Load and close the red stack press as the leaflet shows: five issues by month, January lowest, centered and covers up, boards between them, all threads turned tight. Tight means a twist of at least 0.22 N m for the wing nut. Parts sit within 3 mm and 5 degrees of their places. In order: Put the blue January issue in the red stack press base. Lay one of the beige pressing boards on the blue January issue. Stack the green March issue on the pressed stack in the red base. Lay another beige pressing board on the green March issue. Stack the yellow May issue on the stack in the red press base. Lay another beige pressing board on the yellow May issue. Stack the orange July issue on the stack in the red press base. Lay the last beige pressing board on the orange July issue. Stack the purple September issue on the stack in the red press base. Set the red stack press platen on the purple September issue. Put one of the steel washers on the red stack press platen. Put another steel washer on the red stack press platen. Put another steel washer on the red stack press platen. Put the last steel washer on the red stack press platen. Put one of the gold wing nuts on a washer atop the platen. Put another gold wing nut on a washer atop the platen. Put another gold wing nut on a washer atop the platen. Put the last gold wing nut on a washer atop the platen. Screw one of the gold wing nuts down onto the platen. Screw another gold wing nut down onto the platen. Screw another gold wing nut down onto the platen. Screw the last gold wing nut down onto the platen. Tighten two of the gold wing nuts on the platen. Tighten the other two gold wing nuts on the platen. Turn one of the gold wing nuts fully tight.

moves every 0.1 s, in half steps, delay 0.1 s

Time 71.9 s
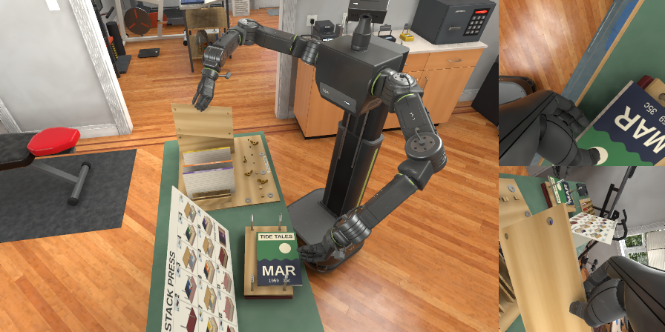C542 R452656507450587493516501401000t513533604i515547605m501543605r490542601l476542592e498616601 L540712380408537516463407499030t513482604i518440605m504440605r490438602l477437592e624638415

L456500505
L460500505
L472498504
L485498503
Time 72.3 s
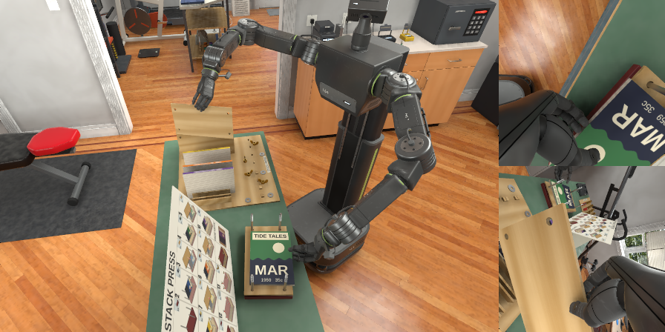C542 R452656507450587493516501401000t513533604i515547605m501543605r490541601l476542592e498616601 L533712381409537516462407500030t513482604i518439605m504440605r490438602l477437592e618640416

L494498502
Rt495522489i501480490m503490495
L501498502
hold
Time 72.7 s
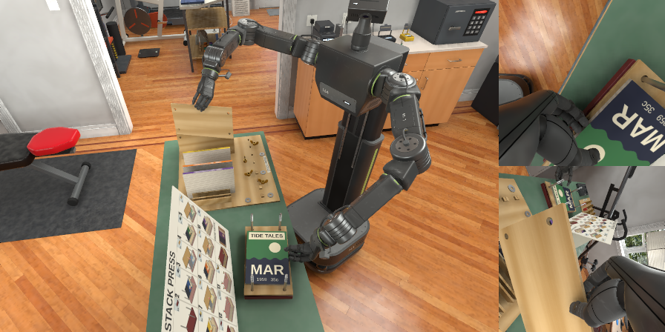C542 R452656507450587493516501401000t513533604i516547605m501543605r490541601l476542592e498616601 L530712381408537516463407500030t513482604i518439605m504440605r490438602l477437592e615640417

Li499500501
Rt495523488i500482491m503490494
R508494495498504497500 L507494503501498504500
R518486484498508489500 L515490505499498513500
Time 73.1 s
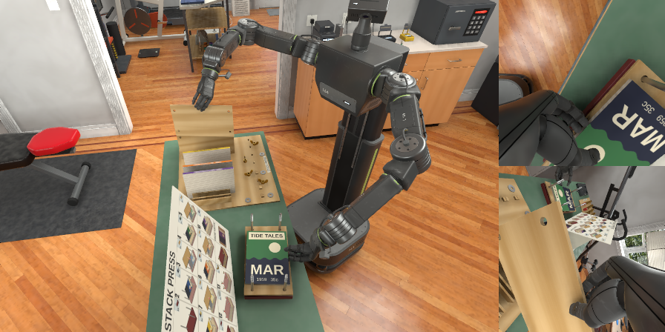C542 R452656507450587493516501401000t512532604i517546605m501543605r490541601l476542592e498616601 L530712381408537516463407500030t513482604i517439606m504440605r490438602l477437592e615640417

R534472461497516481500 L528480506497498528500
R552456437495524467500t495524488i500484492 L543468508495498544500i501500499
R569444415493532457500 L548454507489502557500
R578438404492538448500e496454410 L545444507478510562500r500501500
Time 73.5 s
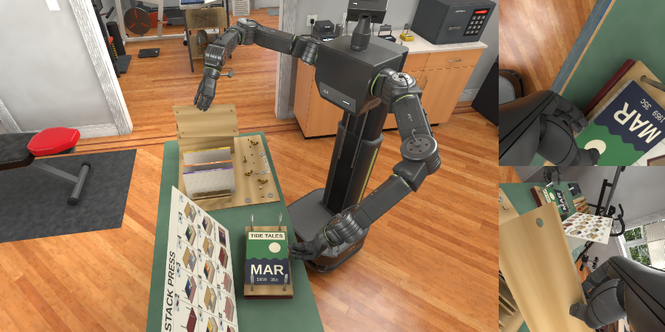C542 R457652501459591495508498400000t512531604i516545605m501543605r490542601l476542592e497614596 L534709381404524515475403500030t513482604i517439606m504440605r490438602l477437592e625641415

R578444404493540445500e501456406 L534436504466520561500
R570454409492542443500i501483491e504466411 L521430503454526558500
R563470418492542443500e504480418 L510428508451530556500
R557482427491542442500e505490430 L503424515447532554500
